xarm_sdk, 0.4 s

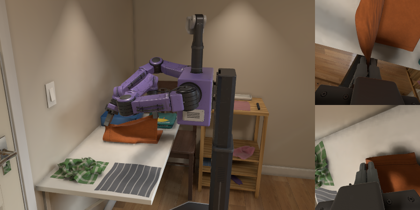R 579 1 879, 31 40 -86, 0 -91 -42, 6. L 282 -31 940, -17 15 -97, 0 -99 -15, 8. Base. Camera -61 1535 1526, 20 -93 -31, -98 -21 0
right.set_servo_cartesian([579.5, 1.0, 879.4, -153.8, -16.2, -7.9])
right.set_gripper_position(53)
left.set_servo_cartesian([282.0, -31.2, 940.2, -171.1, 9.5, 1.5])
left.set_gripper_position(73)
base.move(0.0, 0.0, 0.0)

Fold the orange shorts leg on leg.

right.set_servo_cartesian([579.5, 7.1, 879.6, -154.8, -16.5, -7.6])
right.set_gripper_position(64)
left.set_servo_cartesian([282.4, -11.6, 937.8, -172.1, 9.8, 1.3])
left.set_gripper_position(61)
